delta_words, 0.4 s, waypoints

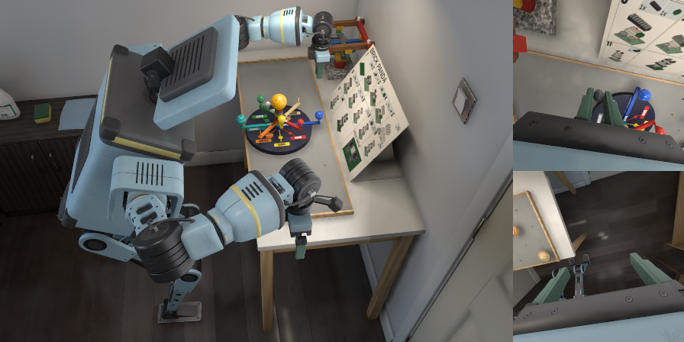R 71 978 604, 0 100 0, 11 0 -99, 110. L 207 1139 1407, 1 100 0, 9 0 -100, 19. Base. Camera 1299, -2 77 63, 100 3 0

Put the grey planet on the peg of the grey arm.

R right 0 L left 60 up 30 near 40 cw 23 close 2 B500500500
